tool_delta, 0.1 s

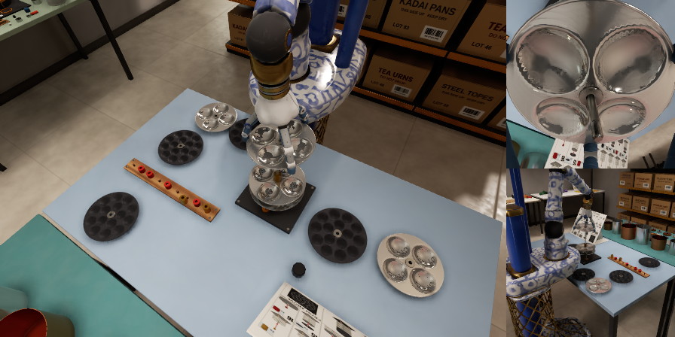R 50 476 411, 13 99 -2, 95 -13 -29, 142, tips 0 -85 143, 75 43 143, -73 42 143. Base. Camera 1515, -2 82 58, 100 3 0

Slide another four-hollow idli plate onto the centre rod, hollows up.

R499501507486499501498t500506502i492495504m508496503 B500500500
